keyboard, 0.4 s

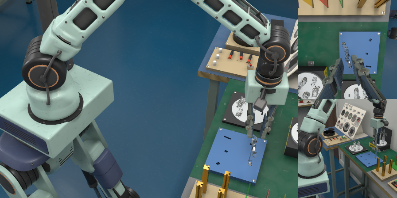R 275 882 812, 0 100 0, -99 0 12, 22. Base. Camera 1034, -1 69 73, 100 2 0

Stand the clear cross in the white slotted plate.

> f21
